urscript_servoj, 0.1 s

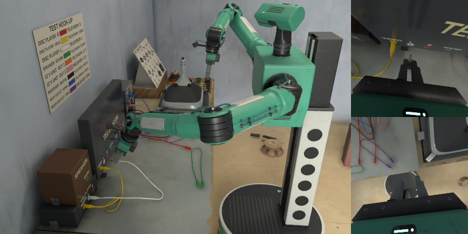R joints 139 52 -113 139 -66 79 -100, 375 -197 269, 14 0 -99, 0 -100 0, 30. L joints 97 51 -111 90 73 -51 46, 737 342 76, 49 -2 -87, -4 -100 0, 10. Torso joints 532. Base. Camera 357 1402 809, 11 -89 -44, -99 -11 -2
servoj([2.4285, 0.9027, -1.9729, 2.4200, -1.1558, 1.3808, -1.7480]) # right
rq_move(186) # right
servoj([1.6944, 0.8878, -1.9396, 1.5712, 1.2776, -0.8984, 0.7977]) # left
rq_move(231) # left
set_torso([0.532])
set_base([0.000, 0.000, 0.0000])

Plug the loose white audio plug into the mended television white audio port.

servoj([2.4295, 0.9034, -1.9721, 2.4210, -1.1545, 1.3811, -1.7476]) # right
servoj([1.6866, 0.8786, -1.9402, 1.5643, 1.2586, -0.9050, 0.8389]) # left
rq_move(255) # left
set_base([0.000, 0.000, -0.0002])
